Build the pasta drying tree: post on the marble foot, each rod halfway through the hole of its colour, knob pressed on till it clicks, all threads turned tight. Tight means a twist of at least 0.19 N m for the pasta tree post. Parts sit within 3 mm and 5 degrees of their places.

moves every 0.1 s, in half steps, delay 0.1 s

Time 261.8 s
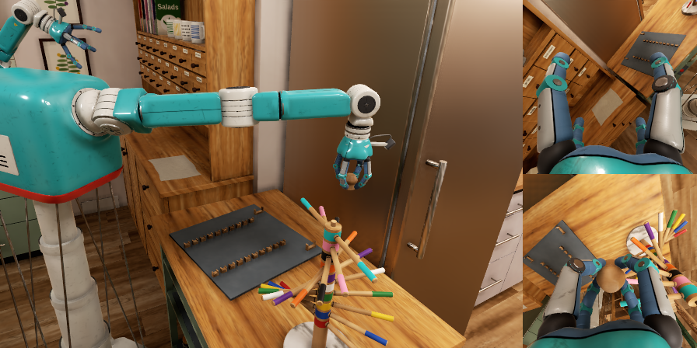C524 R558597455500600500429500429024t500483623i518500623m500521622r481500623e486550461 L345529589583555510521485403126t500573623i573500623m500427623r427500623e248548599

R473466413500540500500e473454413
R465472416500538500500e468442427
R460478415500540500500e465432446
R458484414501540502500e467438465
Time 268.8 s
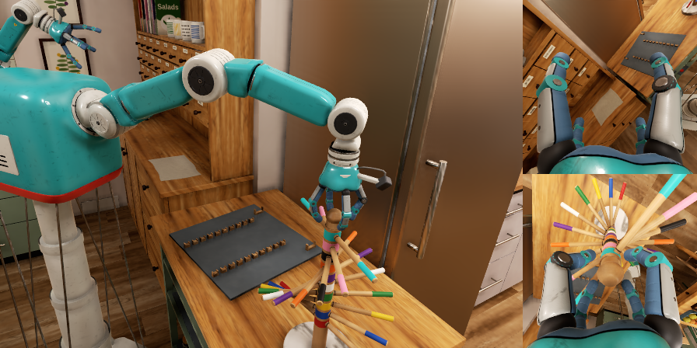C524 R540594412500600500401500488056t500465623i534500623m500535623r465500623e473527437 L345529589583555510521485403126t500573623i573500623m500427623r427500623e248548599

R499446516
R498446531
R498454551
R497464570
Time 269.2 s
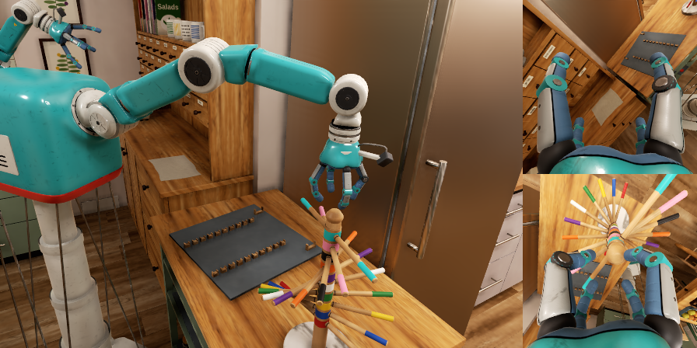C524 R540584418500600500401500488056t500465623i534500623m500535623r465500623e471521439 L345529589583555510521485403126t500573623i573500623m500427623r427500623e248548599

R496478582
R497488590
R498496591
R497504590
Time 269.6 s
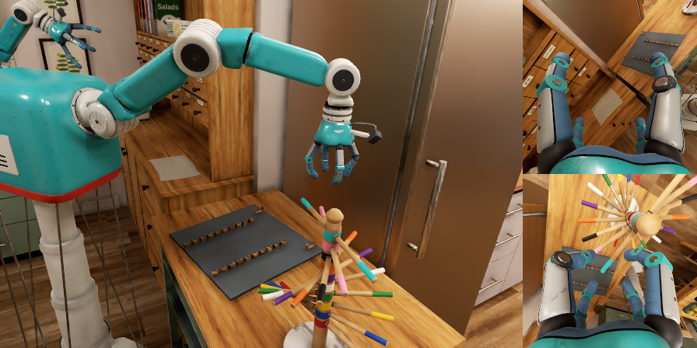C524 R539581437500600500401500488056t500465623i534500623m500535623r465500623e468514443 L345529589583555510521485403126t500573623i573500623m500427623r427500623e248548599

R497508580
R497510567
R499508548
R500506530
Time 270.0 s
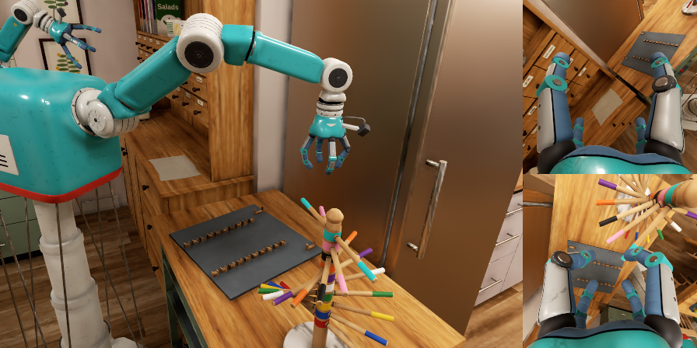C524 R539583451500600500401500488056t500465623i534500623m500535623r465500623e468513445 L345529589583555510521485403126t500573623i573500623m500427623r427500623e248548599

R500502513
hold
hold
hold
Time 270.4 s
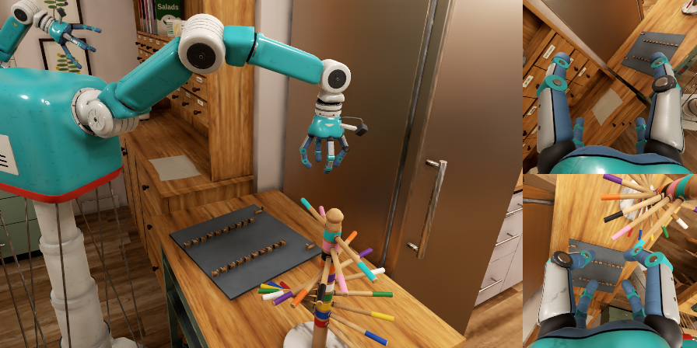C524 R539584454500600501401500488056t500465623i534500623m500535623r465500623e469513446 L345529589583555510521485403126t500573623i573500623m500427623r427500623e248548599

hold
hold
hold
hold
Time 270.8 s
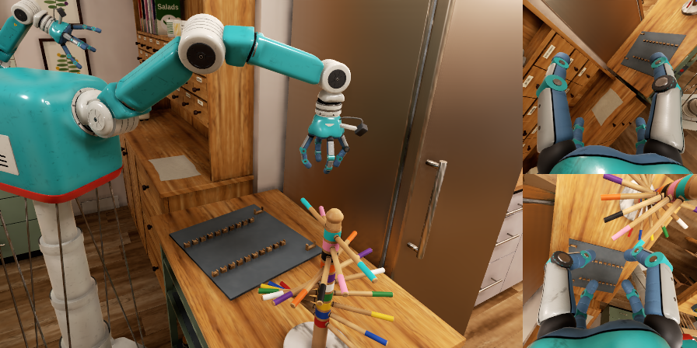C524 R539584454500600501401500488056t500465623i534500623m500535623r465500623e469513446 L345529589583555510521485403126t500573623i573500623m500427623r427500623e248548599

hold
hold
hold
hold
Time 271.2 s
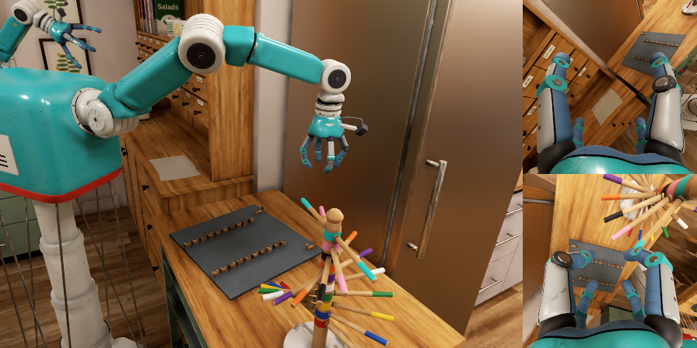C524 R539584454500600501401500488056t500465623i534500623m500535623r465500623e469513446 L345529589583555510521485403126t500573623i573500623m500427623r427500623e248548599

done
